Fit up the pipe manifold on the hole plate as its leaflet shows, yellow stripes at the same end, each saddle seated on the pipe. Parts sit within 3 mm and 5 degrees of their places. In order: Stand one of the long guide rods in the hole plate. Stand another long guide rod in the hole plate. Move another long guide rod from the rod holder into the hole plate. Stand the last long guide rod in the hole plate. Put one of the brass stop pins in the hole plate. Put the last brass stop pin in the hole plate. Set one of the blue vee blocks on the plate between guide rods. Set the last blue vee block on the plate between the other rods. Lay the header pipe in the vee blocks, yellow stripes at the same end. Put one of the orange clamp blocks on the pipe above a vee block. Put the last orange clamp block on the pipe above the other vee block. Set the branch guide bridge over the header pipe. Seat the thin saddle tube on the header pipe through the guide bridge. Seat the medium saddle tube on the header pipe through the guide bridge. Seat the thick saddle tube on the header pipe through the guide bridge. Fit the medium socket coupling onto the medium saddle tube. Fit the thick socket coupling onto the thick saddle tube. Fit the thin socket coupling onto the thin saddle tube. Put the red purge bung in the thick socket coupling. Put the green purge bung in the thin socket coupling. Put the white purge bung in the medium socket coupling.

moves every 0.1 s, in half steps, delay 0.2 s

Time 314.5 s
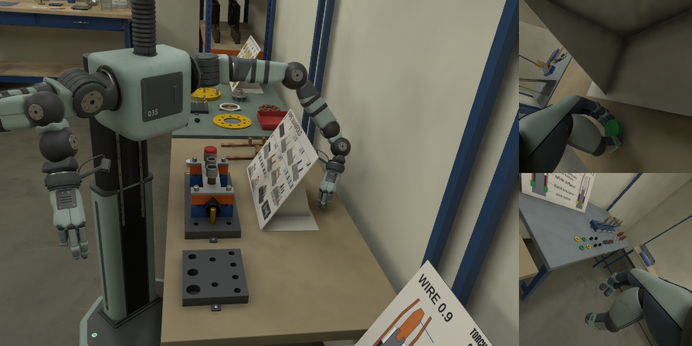C527 R420635428500600500540500408040t513513605i520566606m506565605r491534555e348588463 L571693581503600508537492593023t513480605i520444606m505444605r492466554e535592614

hold
Lr500500498
Lt500492498i499506498r500500498
L499498501t500491498m500503499r500500498
L499490501t501491498r500500498
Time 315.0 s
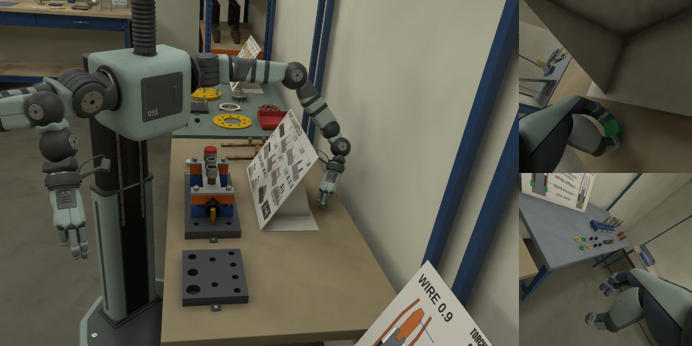C527 R420635428500600500540500408040t513513605i520566606m506565605r491534555e348588463 L571693581503600508537492593023t513480604i520444606m505444605r492466551e535592614

L497478503r500499498
L497460503m500504499
L499440501t501490498r500499499
L499416501r500499499
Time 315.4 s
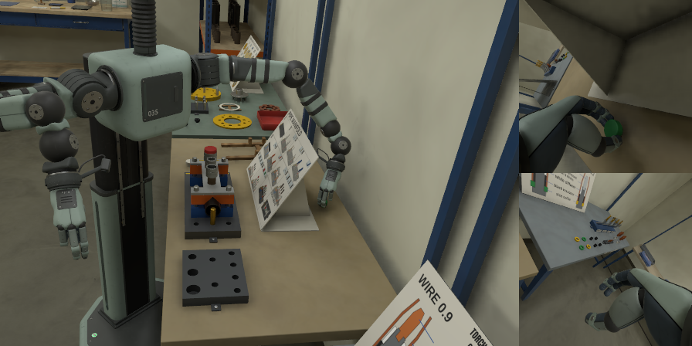C527 R420635428500600500540500408040t513513605i520566606m506565605r491534555e348588463 L571690581503600508537492593023t512480604i520444605m505444605r492466549e535588615

L499400501
L497394500t501489497i499506498m500504498
L496394499i499507498r499499499
L493392499e472428515
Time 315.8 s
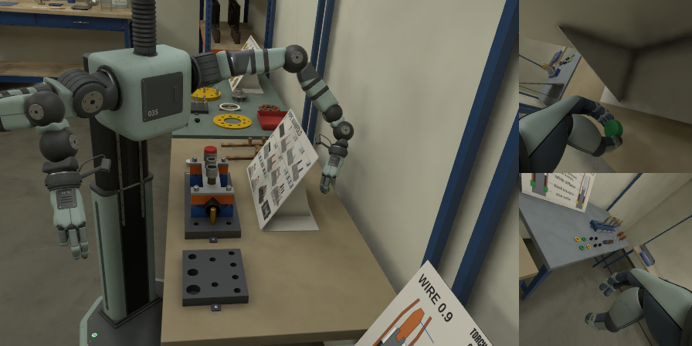C527 R420635428500600500540500408040t513513605i520566606m506565605r491534555e348588463 L571673581503600507537492593023t512480604i520444605m505444605r492465548e532572618

L493386499e467430518
L488386495t502489498e464434516
L484386491503498500500e462434511
L475388485e459436509
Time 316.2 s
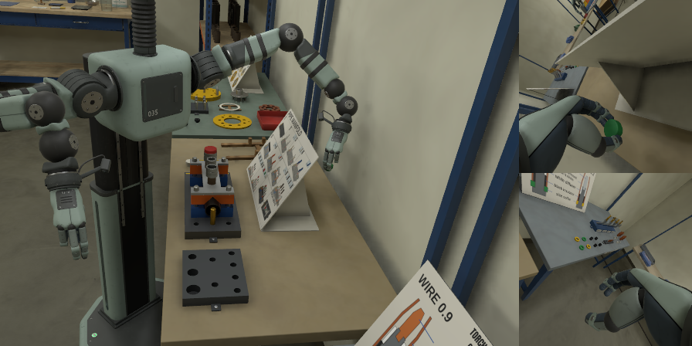C527 R420635428500600500540500408040t513513605i520566606m506565605r491534555e348588463 L570650580503600507537492593022t512479604i520444605m506444605r491464547e525557622

L468394479500498500500e458442507
L452406467
L437426456500496500500
L423460445
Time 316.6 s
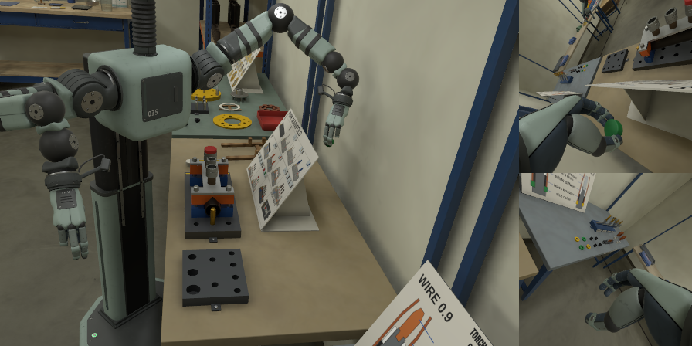C527 R420635428500600500540500408040t513513605i520566606m506565605r491534555e348588463 L565627576503600508535491593022t513479604i520444605m506445605r491464547e516544625

L414492440501496501500
L410512436500496503500
L410520436499496501500
L410522436497496500500e498494487
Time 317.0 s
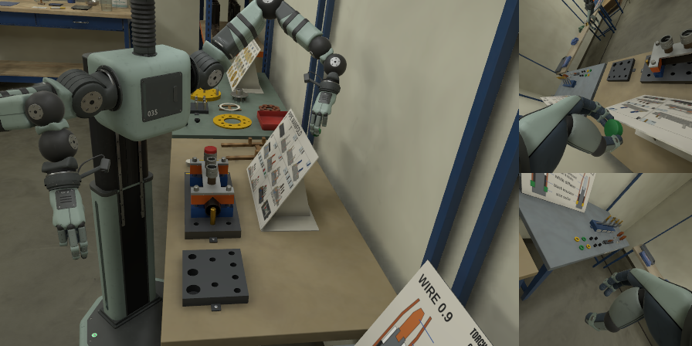C527 R420635428500600500540500408040t513513605i520566606m506565605r491534555e348588463 L546621562503600509532491594022t513479604i520444605m506445605r491464547e509537624

L410522439499494499500e502494477
L408522437500494500500e504492466
L408522437
L411528437499496501500
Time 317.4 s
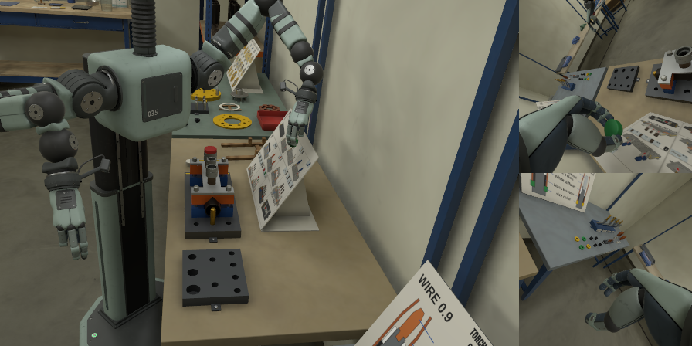C527 R420635428500600500540500408040t513513605i520566606m506565605r491534555e348588463 L530625550503600509529491595022t513479604i520444605m506445604r491464547e509535620

L417538440
L426558448499496501500
L437574459
L459576473
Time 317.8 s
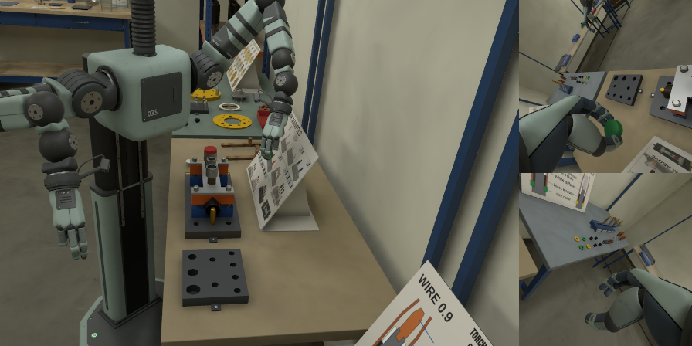C527 R419635428500600500540500408040t513513605i520566606m506565605r491534555e348588463 L512632537502600509527491596022t513479604i520444605m506445604r491464547e511535605

L481564488
L494540500499498499500
hold
L499500504t500489498
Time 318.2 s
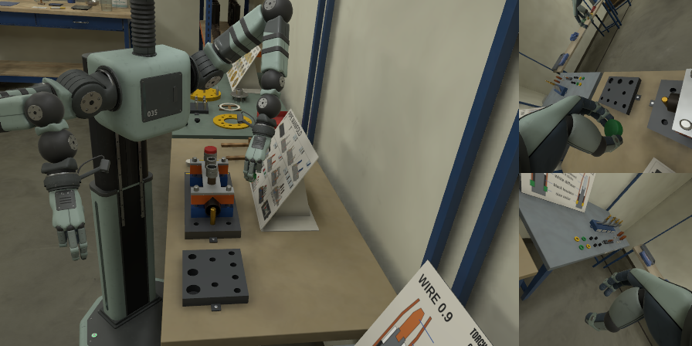C527 R420635427500600500540500408040t513513605i520566606m506565605r491534555e348588463 L505648531502600509525491596022t513479604i520444605m506445604r491464547e517541593

hold
hold
B499499505
B497498515
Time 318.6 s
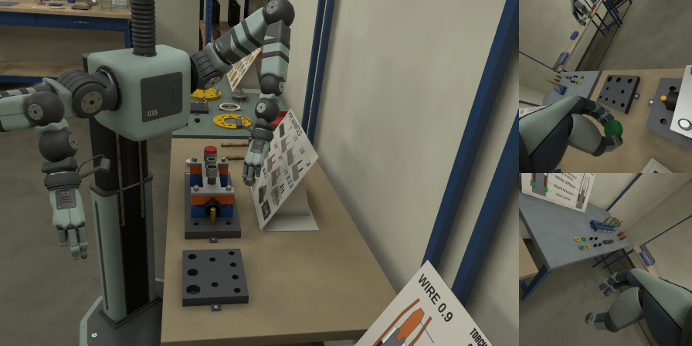C527 R419635428500600500540500408040t513513605i520566606m506565605r491534555e348588463 L504648531502600509525491596022t512479605i520444605m506445604r491464547e517541593

B494497527
B491496537
B489495548
B487493556
